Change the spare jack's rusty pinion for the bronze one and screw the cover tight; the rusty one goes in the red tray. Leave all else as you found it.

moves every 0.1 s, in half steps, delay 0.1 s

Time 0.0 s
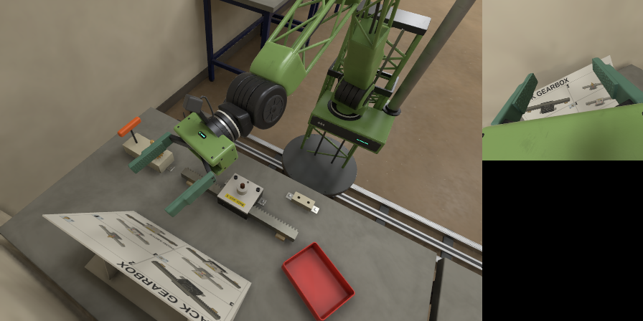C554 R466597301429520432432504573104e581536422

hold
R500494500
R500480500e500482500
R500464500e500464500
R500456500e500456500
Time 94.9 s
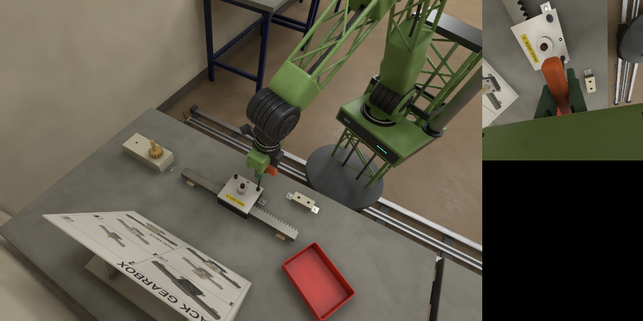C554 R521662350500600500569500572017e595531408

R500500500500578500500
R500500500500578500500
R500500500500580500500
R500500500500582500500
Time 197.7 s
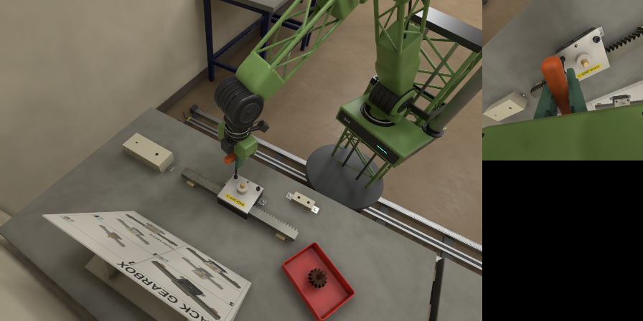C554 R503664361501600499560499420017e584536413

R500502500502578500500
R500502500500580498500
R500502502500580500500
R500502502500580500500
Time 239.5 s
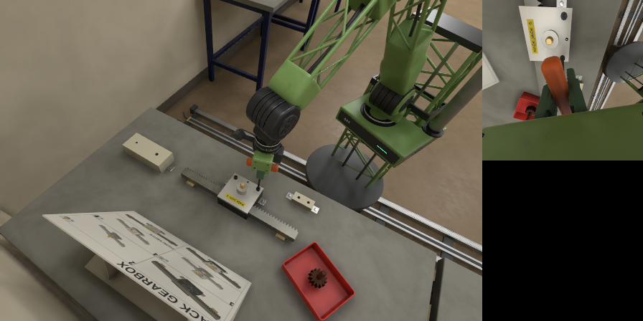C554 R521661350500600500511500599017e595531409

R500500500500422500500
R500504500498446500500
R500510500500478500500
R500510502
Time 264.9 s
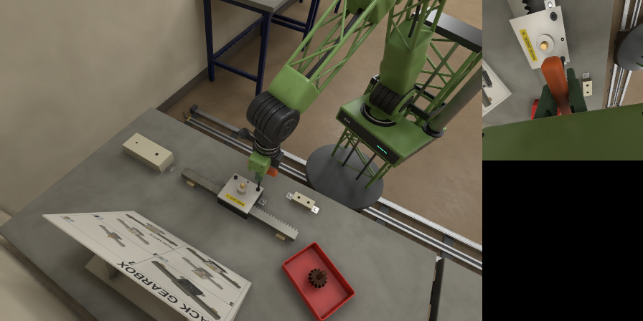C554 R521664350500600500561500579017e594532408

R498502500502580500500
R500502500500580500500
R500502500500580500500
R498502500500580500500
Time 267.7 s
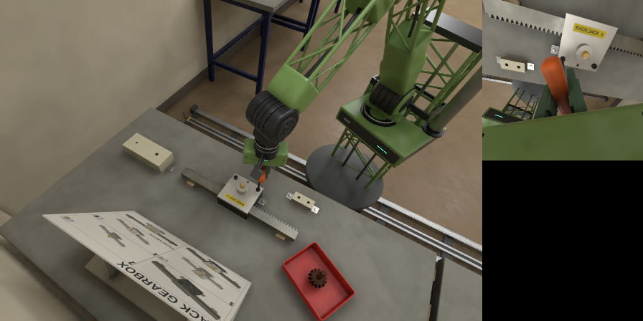C554 R521664350500600499401500513017e594532408

R500490500500516500500
R500484500500486500500
R500488500500454500500
R500496500500430500500
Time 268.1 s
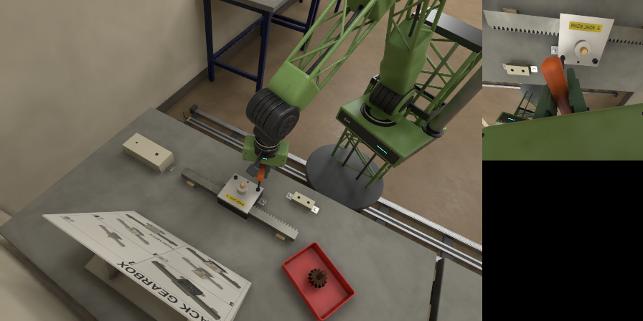C554 R521662350500600499400500509017e595531409

R498500500500422500500
R500498500500422500500
R500500500500422500500
R500500500500422500500
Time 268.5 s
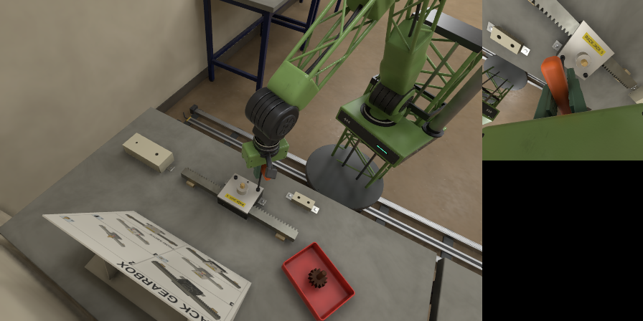C554 R521662350500600499409500458017e595531409

R498500500500422500500
R500500500500420500500
R500500500500420500500
R500500500500422500500
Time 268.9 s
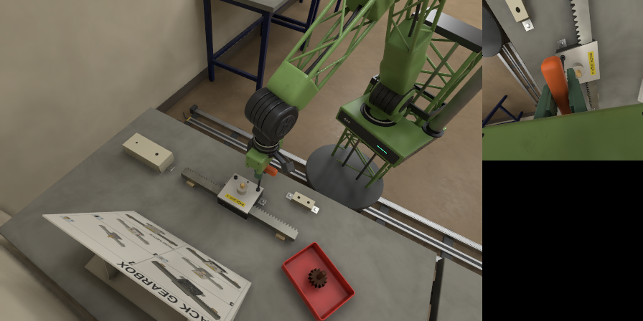C554 R521662350501600499456500410017e594532409

R500500500500422500500
R500498500500420500500
R500498498500418500500
R500500498500418500500
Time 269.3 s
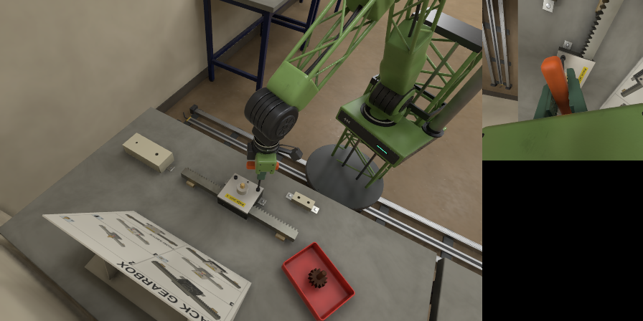C554 R521662350501600500508500400017e594532409

R500500500500418500500
R500500500500418500500
R500500500500420500500
R500500500500420500500
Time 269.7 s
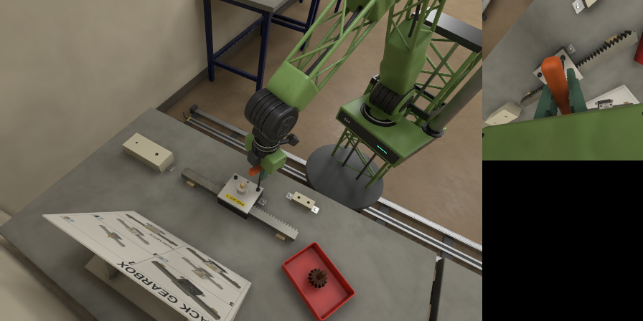C554 R521662350501600501571500429017e594532408

R500500500500418500500
R500500500500418500500
R500500500500418500500
R500500500500418500500
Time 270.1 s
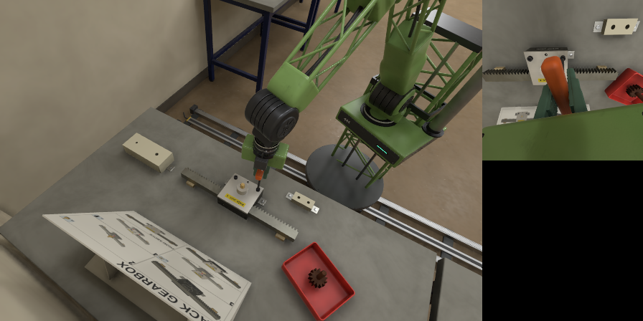C554 R521662350500600501599500485017e594532408

R500500500500418500500
R500500500500418500500
R500498500500418500500
R500498500500420500500
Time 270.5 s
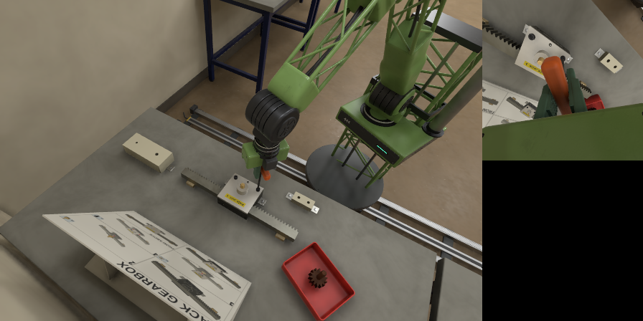C554 R521662350500600501589500546017e595532408

R500500500500420500500
R500500500500420500500
R502500500498422500500
R502500500498422500500
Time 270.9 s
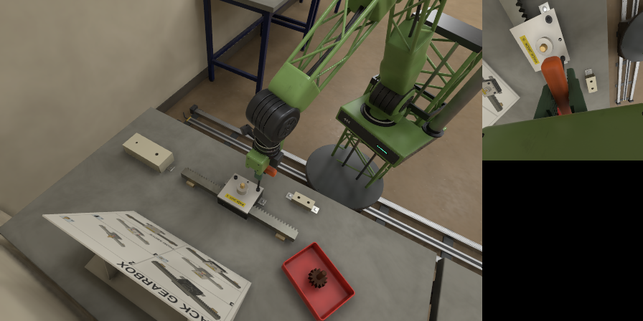C554 R521662350499600500547500588017e595532408

R500500500500422500500
R500500500500422500500
R500498500500420500500
R500498502500422500500
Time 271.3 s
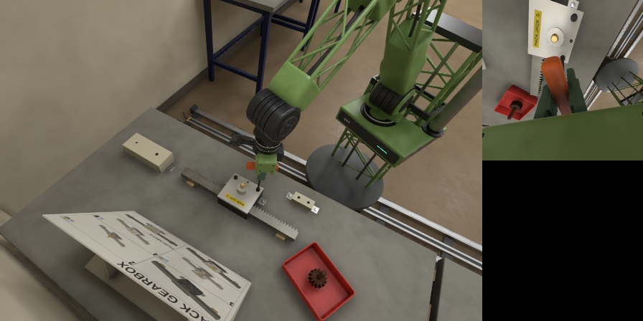C554 R521662350499600500488500599017e595531409

R500504500500446500500
R500510500500478500500
R500512500
R500510500
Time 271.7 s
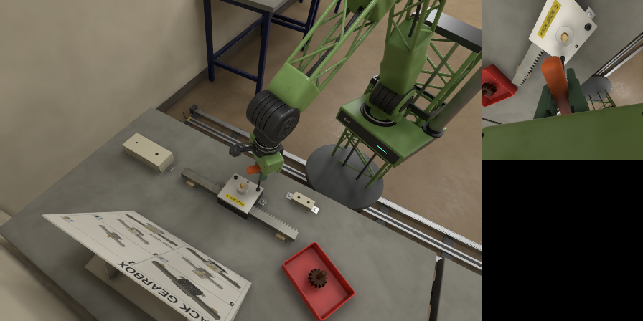C554 R521664350500600500464500593017e594532408

hold
R500502500
hold
hold
R500502500500532500500
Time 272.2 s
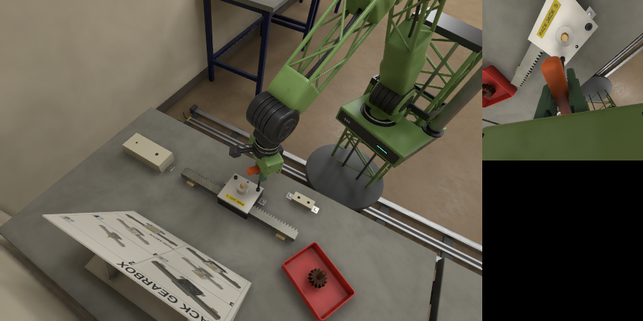C554 R521664350500600500464500593017e594532408

R500502500500566500500
R500502500500578500500
R500502500500580500500
R500502500500578500500
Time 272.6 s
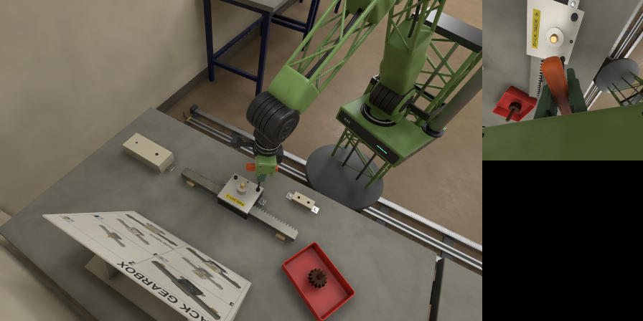C554 R521665350499600500511500599017e594532408

R500502500500578500500
R498502500502578500500
R498502500502580500500
R498502500500580500500
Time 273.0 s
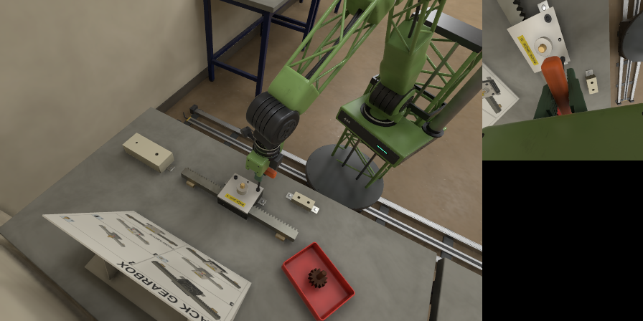C554 R521665350500600501571500570017e594532408

R500502500500580500500
R500502500500582500500
R500502500500582500500
R498502500500582500500
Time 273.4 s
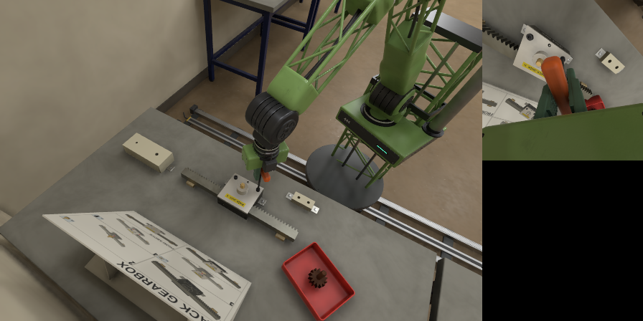C554 R521665350500600500597500523017e594532408

R498502500502582500500
R498502500502582500500
R500502500500580500500
R500502500500580500500
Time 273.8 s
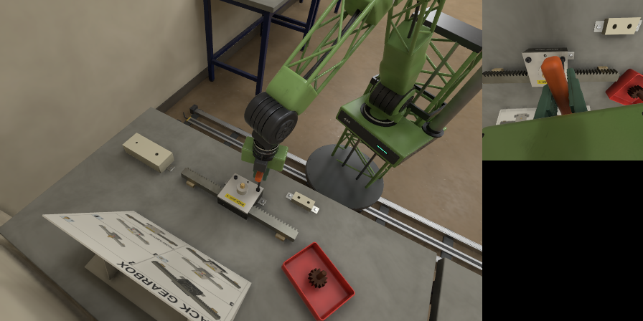C554 R521665350501600500589499455017e593533408

R500502500500582500500
R498502500500582500500
R500502500500582500500
R500502500500580500500
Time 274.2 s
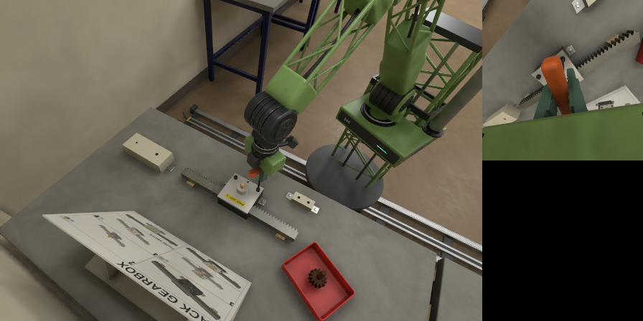C554 R521665350501600500545499411017e593533408

R500502500500570500500
R498502500500560500500
R500502500500554500500
R500502500500554500500
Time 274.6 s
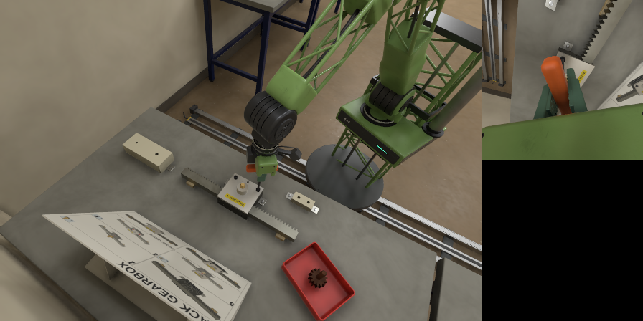C554 R521665350501600499499499400017e593533408

R500502500500554500500
R500502500500554500500
R500502502500556500500
R500502502500556500500
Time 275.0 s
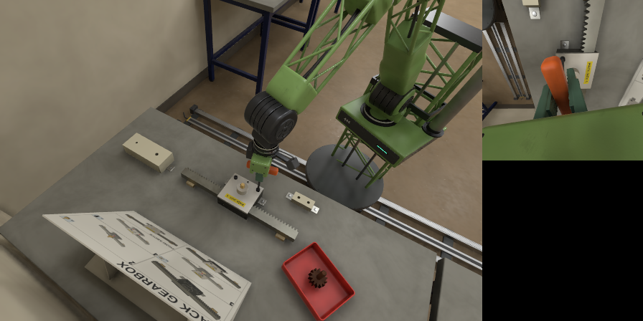C554 R521665350501600499461500408017e593532408

R500502502500556500500
R500502500500558500500
R500502500500558500500
R500502500500556500500
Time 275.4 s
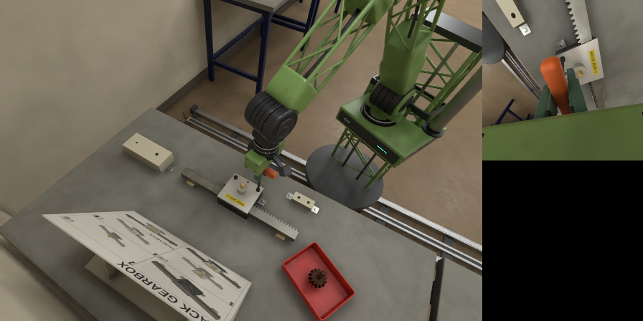C554 R521665350501600499428500430017e594532408

R500502500500540500500
hold
hold
R500502500500490500500
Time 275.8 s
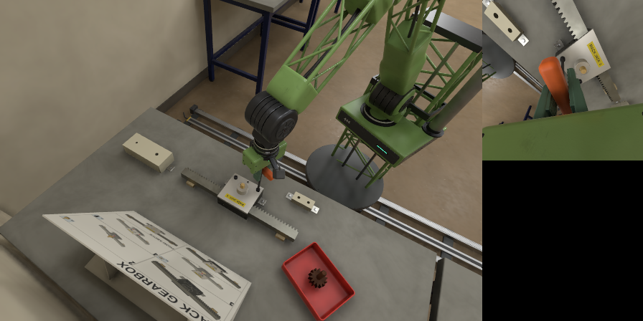C554 R521665350501600499419500441018e594532408

R500500500500472500500
R500492500500478500500
R500482500
R497468503500496500500
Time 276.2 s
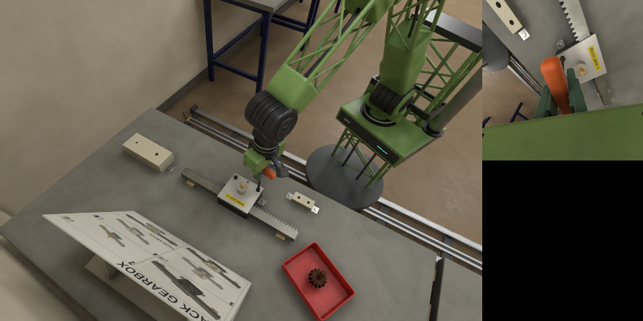C554 R521664350501600499428500431017e594532408

R493458504500496500500
R480452509500490500500
R465452517500482500500
R437464527500470500500
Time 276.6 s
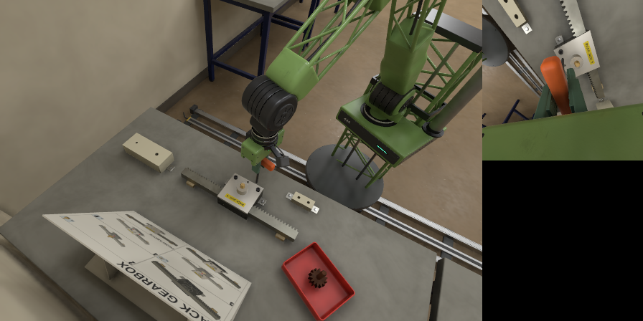C554 R517653352501600499434500425017e595530412

R411478540500456500500
R390492549500448500500
R383498552500444502500
R381502553500442502500
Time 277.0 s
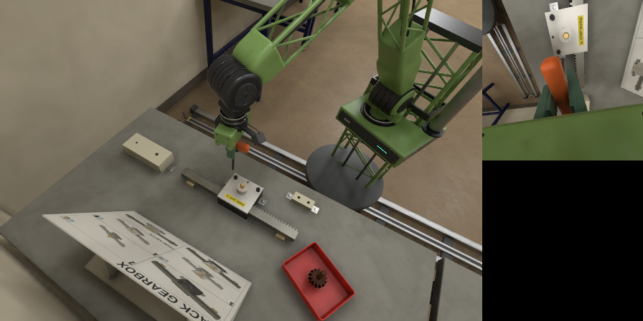C554 R494650362501600499466500406017e583536416

R381502553500442502500
R379502553500442502500
R381502553500442502500
R381502553500442500500
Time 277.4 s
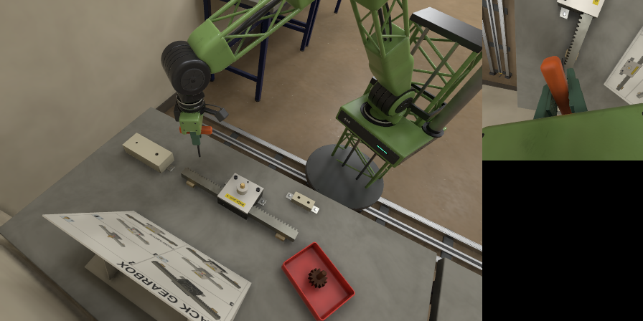C554 R468650374501600500510500400017e565546419

R381502553500442500500
R379504551500442502500
R382502550500442502500
R388502549500446502500
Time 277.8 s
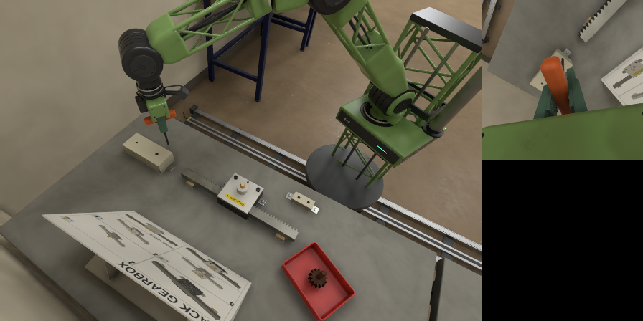C554 R441650385501600500552500415017e547562423

R394504546500450500500
R405506541500454500500
R418512536500460502500
R440516526499470502500
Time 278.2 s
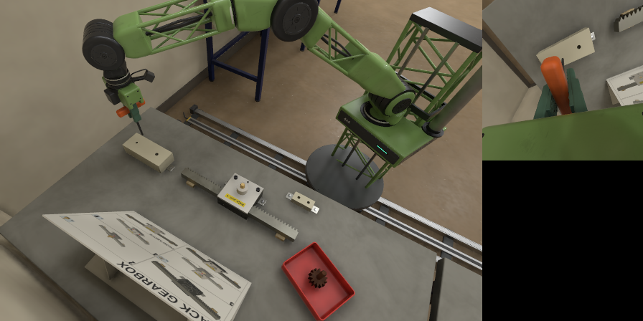C554 R420651394501600501578500438017e530581427

R461524515500480500500
R477524507500490500500
R488524503500494502500
R497516503
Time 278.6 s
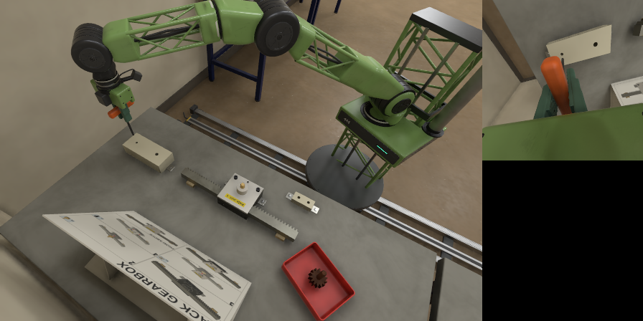C554 R414657397501600500584500447017e525589427

R500510500500500500500
hold
R500500500
hold
hold
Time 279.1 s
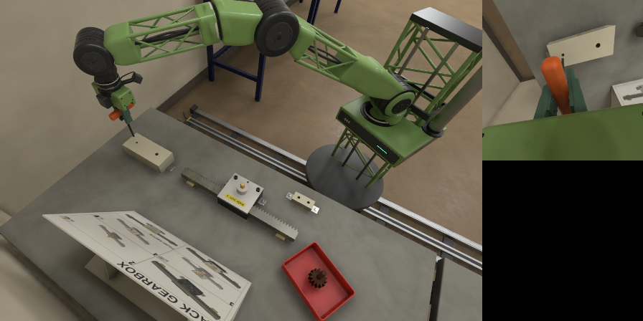C554 R414658397501600500585500447017e525589427

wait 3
R500508500
R500516500
R500526500
R502530500
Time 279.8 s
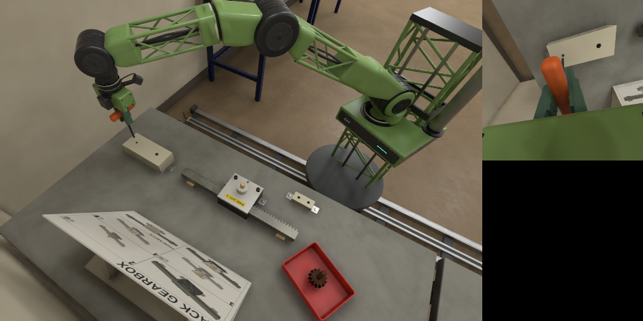C554 R414660397501600500584500447017e525590427

R502528500
R500520500
R500516500
R500514500
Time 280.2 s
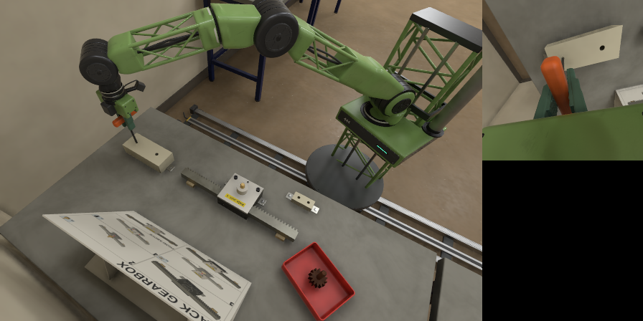C554 R414666397501600500584500447017e524590427

R500508500
hold
hold
R500508500
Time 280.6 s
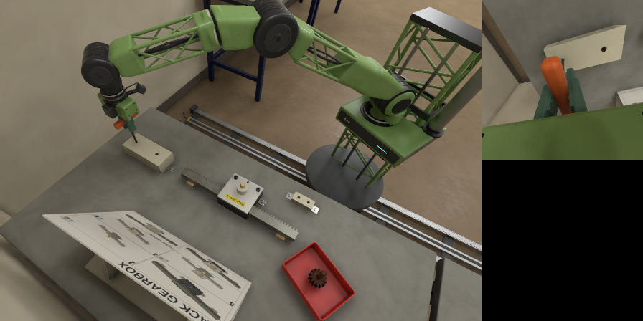C554 R414668397501600500584500447017e524590427

R500520500
R500534500
R502538500
R500530500
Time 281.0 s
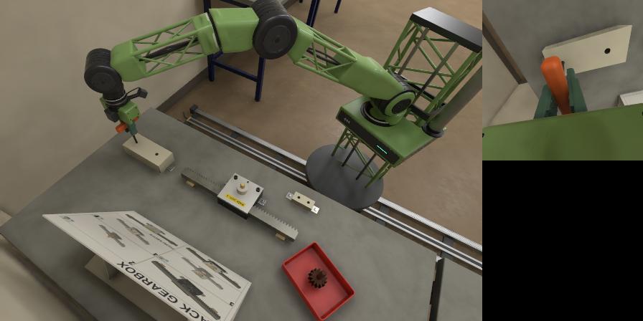C554 R414674397501600500584500447017e524592427

R500518500
R500508500
hold
hold
R500502500500500500523
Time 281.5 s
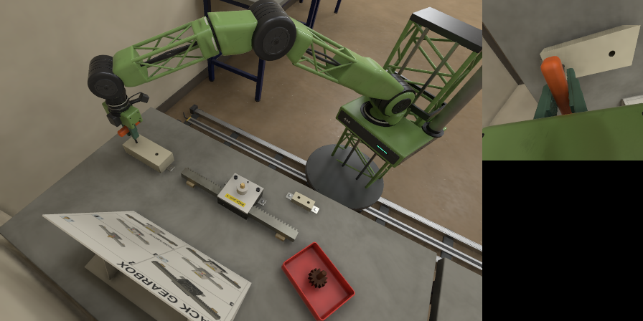C554 R414676397501600501584500447017e523592427

hold
hold
hold
hold
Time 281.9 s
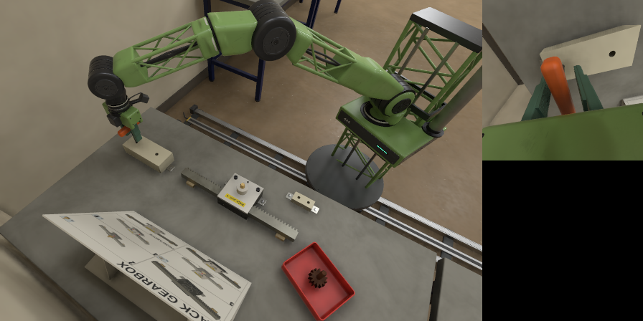C554 R414677397501600501584500447040e523592427

hold
R500494500
R500486500
R500472500
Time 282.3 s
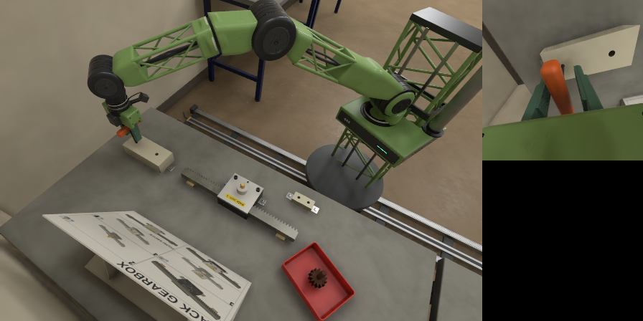C554 R414675397501600500584500447040e523592427

R500454500
R500436500
R500424500
R500426500
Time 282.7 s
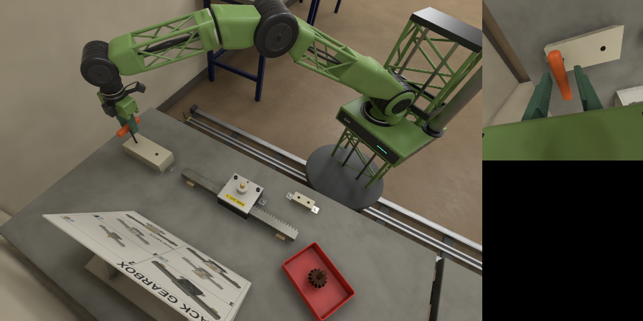C554 R414662397501600500584500447040e525589427

R500434500
R500446500
R500456500
R500468500
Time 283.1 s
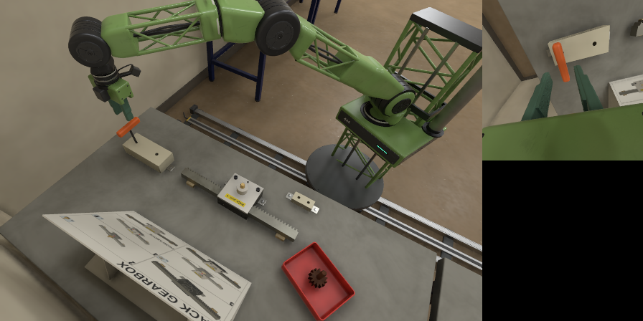C554 R414651397501600500584500447040e525589427

R500480500
R500490500
hold
hold
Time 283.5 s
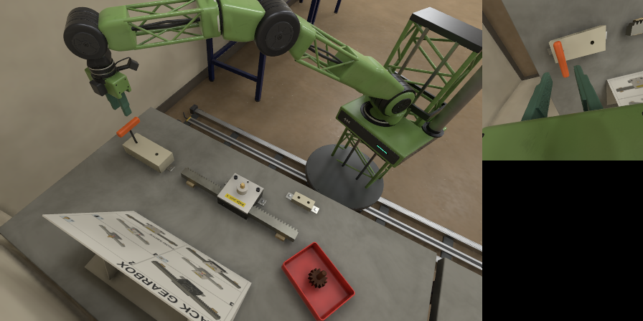C554 R414647397501600500584500447040e525589427

hold
hold
hold
hold
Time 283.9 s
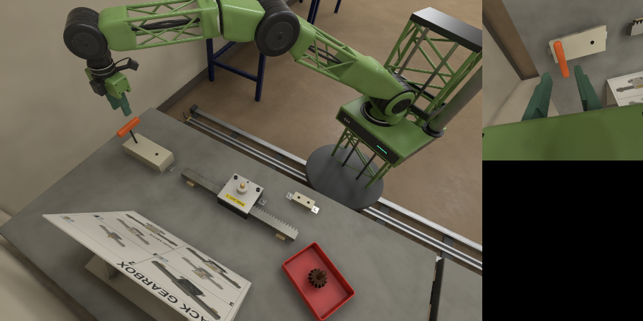C554 R414647397501600500584500447040e525589427

hold
hold
hold
hold
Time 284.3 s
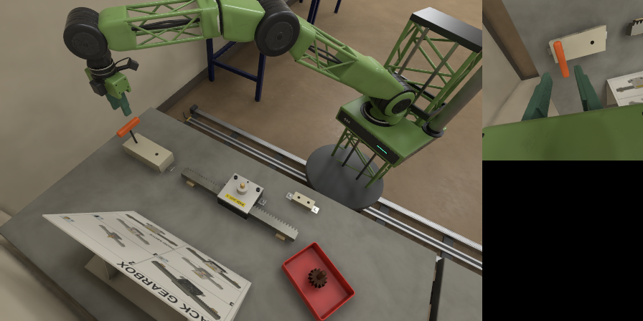C554 R414647397501600500584500447040e525589427

done
